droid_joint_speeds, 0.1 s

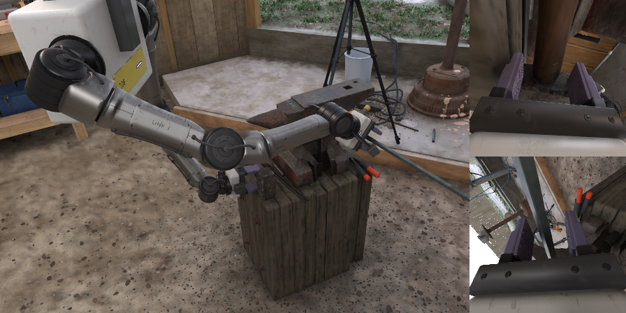R joints 51 -7 -44 46 -150 40 88, 722 87 776, 62 45 -64, -52 -38 -77, 45. L joints -8 7 -40 73 -96 -71 30, 365 168 564, 87 49 -7, 5 6 100, 62. Torso joints 273. Base. Camera 548 -928 1433, -18 80 -57, 98 15 -10

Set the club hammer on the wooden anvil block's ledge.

[0.01, -0.01, 0.00, -0.02, 0.00, -0.01, 0.00, 0.52, -0.19, -0.01, -0.07, 0.22, -0.07, -0.11, -0.11, 0.34, 0.000, 0.000, 0.000, 0.00]
